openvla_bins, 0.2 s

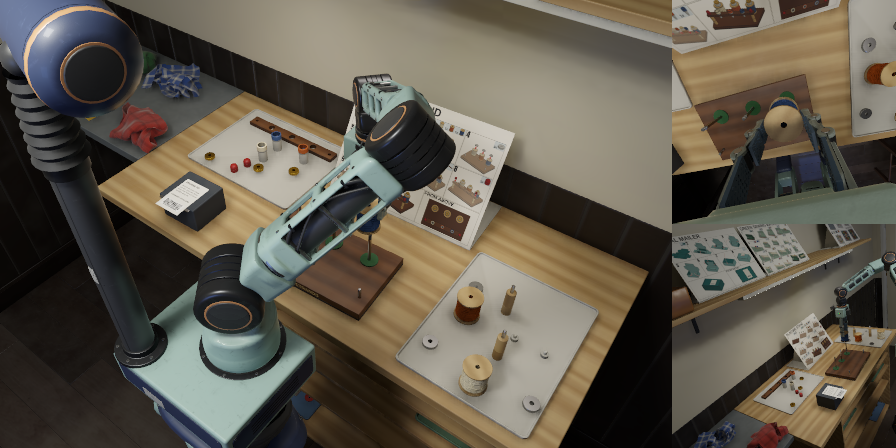R 71 -43 1315, 1 71 71, 83 39 -40, 55. Base. Camera 1103, -1 -71 -71

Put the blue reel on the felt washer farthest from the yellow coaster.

128 130 130 128 128 128 93 128 128 128
